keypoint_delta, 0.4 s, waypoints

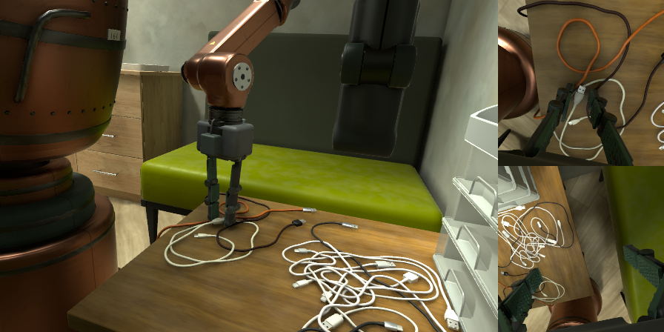R 77 33 209, 0 100 0, -32 0 -95, 138. L -38 276 580, 0 100 0, 83 0 -56, 30. Camera 305, 2 29 96, 100 -6 0

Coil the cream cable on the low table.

L500483500501500504498500498
